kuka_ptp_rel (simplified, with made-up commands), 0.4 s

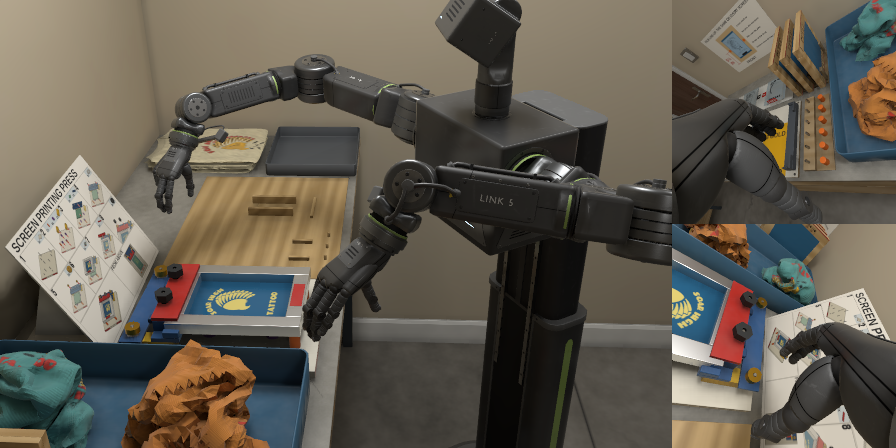R joints 106 77 -111 82 116 -54 -39, 533 -445 216, 0 0 -100, 82 57 0, 70, tips 12 -2 104, 20 81 105, 6 81 105, -8 34 56, -18 33 50. L joints 144 65 -128 115 87 -67 48, 501 284 361, 0 0 -100, -100 0 0, 81, tips 13 10 103, 18 -89 104, 3 -90 105, -11 -90 102, -24 -88 86. Torso joints 788. Base. Camera 873 1029 962, -38 -79 -48, -89 45 -2

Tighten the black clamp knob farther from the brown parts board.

R: PTP_REL {A1 -0.90, A2 1.86, A3 3.13, A4 -2.45, A5 5.12, A6 -9.91, A7 -15.23}
R: GRIP(70.0)
